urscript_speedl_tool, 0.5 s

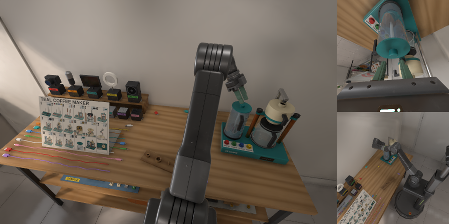R 384 481 670, 46 77 -44, 70 -1 72, 36. Base. Camera 780, 0 64 76, 100 0 0

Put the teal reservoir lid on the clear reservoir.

speedl(in_tool([-0.141, -0.138, -0.016, 0.00, 0.00, 0.00]), a=5)
rq_move(85)
set_base([0.000, 0.000, 0.000])
